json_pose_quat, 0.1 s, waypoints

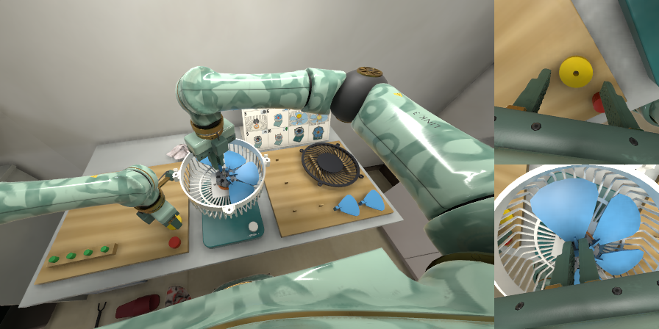R 439 2 996, -1 -1 -100, 50 -87 0, 8. L 373 183 843, 0 0 -100, -74 -67 0, 66. Base. Camera 139 -16 1366, 59 -13 -79, -22 -98 0
{"right": {"position": [0.439, 0.002, 0.996], "rotation": [0.002, 0.967, 0.256, -0.007], "gripper": 0.008}, "left": {"position": [0.373, 0.183, 0.843], "rotation": [0.000, 0.915, -0.404, 0.001], "gripper": 0.066}, "base": [0.000, 0.000, 0.000]}

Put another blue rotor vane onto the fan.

{"right": {"position": [0.438, 0.002, 0.979], "rotation": [0.003, 0.966, 0.259, -0.005], "gripper": 0.000}, "left": {"rotation": [0.001, 0.914, -0.406, -0.001]}}
